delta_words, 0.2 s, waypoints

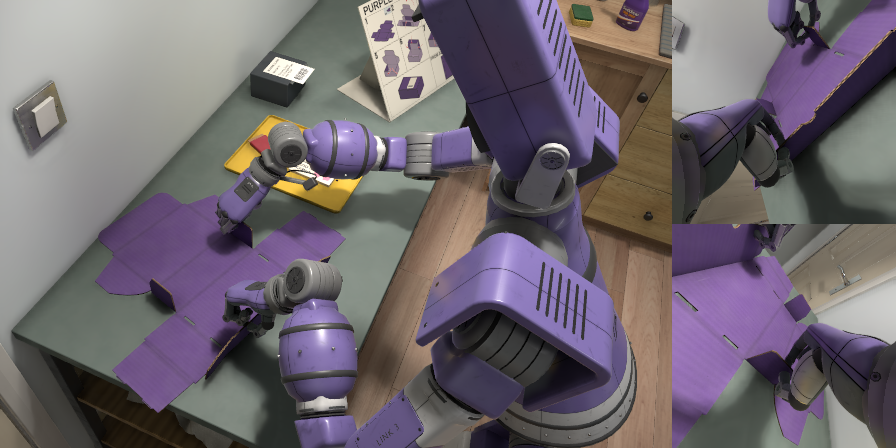R -139 954 822, -27 94 21, -62 0 -78, 0, tips 18 37 106, 19 51 107, 6 44 68, -10 40 60. L -92 939 565, -21 94 -26, 78 0 -62, 0, tips 18 -36 106, 19 -52 107, 7 -44 67, -10 -40 60. Base. Camera 994, 6 75 66, 100 -8 0

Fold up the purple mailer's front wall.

R left 21 near 23 ccw 9t501506497i501493497m500500496r500501497 L right 22 near 12 ccw 10 open 1t501493497i501507497m500500497r500499497 B501500500
